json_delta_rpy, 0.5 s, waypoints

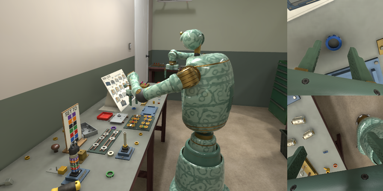R 399 -399 198, 1 0 -100, -100 -10 -1, 110. L 559 32 47, -1 -1 -100, -37 -93 1, 49. Base. Camera -173 1237 558, 45 -84 -30, -88 -47 0

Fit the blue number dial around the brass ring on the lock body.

{"right": {"position": {"x": -0.1, "y": 0.1, "z": 0.1}}, "left": {"position": {"x": -3.4, "y": 3.3, "z": -32.9}}, "base": {"forward": 0.0, "left": 0.1, "turn_left": 0.0}}
